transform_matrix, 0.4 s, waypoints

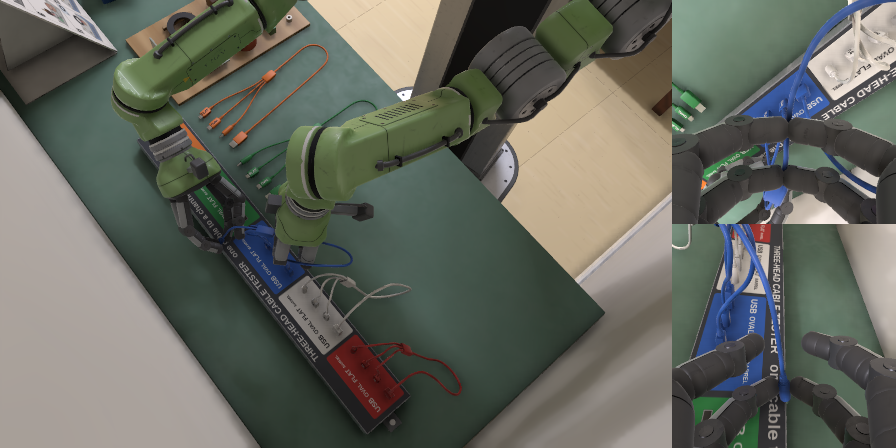R 648 -109 71, 28 79 -55, 96 -23 16, 25, tips 18 -20 147, 18 20 147, -18 11 147, -18 -11 148. L 599 -9 140, 9 -13 -99, 81 58 0, 0, tips 18 9 131, 18 -5 132, -18 -7 132, -18 7 132. Base. Camera 829 185 980, -32 -17 -93, -61 79 6
right matrix: 0.001 0.961 0.276 0.648 0.574 -0.226 0.787 -0.109 0.819 0.158 -0.552 0.071; gripper: 0.025; thumb: 0.018 -0.020 0.147; index: 0.018 0.020 0.147; middle: -0.018 0.011 0.147; ring: -0.018 -0.011 0.148
left matrix: -0.575 0.814 0.086 0.599 0.804 0.581 -0.126 -0.009 -0.153 -0.003 -0.988 0.140; gripper: 0.000; thumb: 0.018 0.009 0.131; index: 0.018 -0.005 0.132; middle: -0.018 -0.007 0.132; ring: -0.018 0.007 0.132
base: 0.000 0.000 0.000

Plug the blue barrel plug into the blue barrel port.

right matrix: 0.003 0.961 0.275 0.648 0.574 -0.227 0.787 -0.109 0.819 0.156 -0.552 0.071; middle: -0.018 -0.003 0.142; ring: -0.018 0.005 0.141
left matrix: -0.575 0.814 0.087 0.599 0.804 0.581 -0.127 -0.009 -0.154 -0.003 -0.988 0.141; thumb: 0.018 0.000 0.126; index: 0.018 0.007 0.124; middle: -0.018 0.005 0.124; ring: -0.018 -0.005 0.124
